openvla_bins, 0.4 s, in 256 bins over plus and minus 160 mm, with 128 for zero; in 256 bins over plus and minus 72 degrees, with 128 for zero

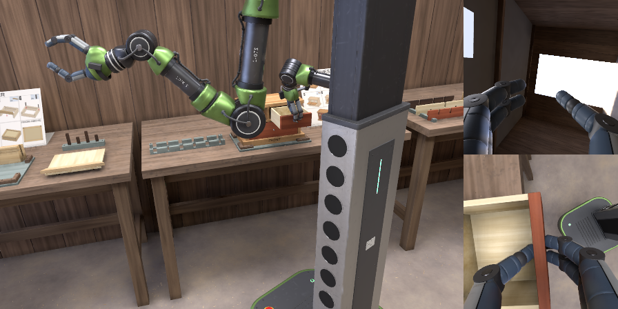R 272 -160 1553, 29 82 49, 23 43 -87, 7, tips 0 -13 145, 12 12 146, -12 12 146. L -467 -261 959, -98 -17 -12, -20 90 40, 40, tips 0 29 145, 12 -28 147, -12 -28 147. Base. Camera 1489, -5 -91 -41

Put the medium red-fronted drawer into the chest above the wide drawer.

125 125 137 128 129 128 0 128 128 128 128 128 128 128 128 128 128 128 128 128 128 128 81 128 128 128 128 128 128 128 128 128 128 128 128
